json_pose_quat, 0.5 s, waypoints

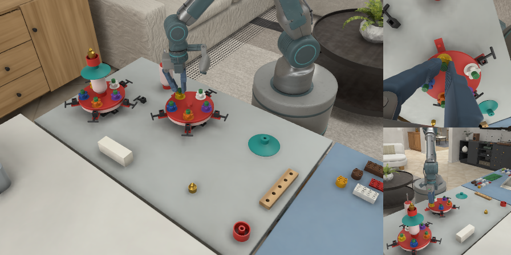R 408 -284 850, -2 2 -100, -63 77 3, 14. Base. Camera 1216 465 1640, -56 -49 -67, -64 77 -3
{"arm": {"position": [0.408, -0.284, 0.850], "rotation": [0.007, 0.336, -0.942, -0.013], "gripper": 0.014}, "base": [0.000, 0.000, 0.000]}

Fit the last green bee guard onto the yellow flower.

{"arm": {"position": [0.408, -0.283, 0.839], "rotation": [0.007, 0.336, -0.942, -0.014], "gripper": 0.000}}
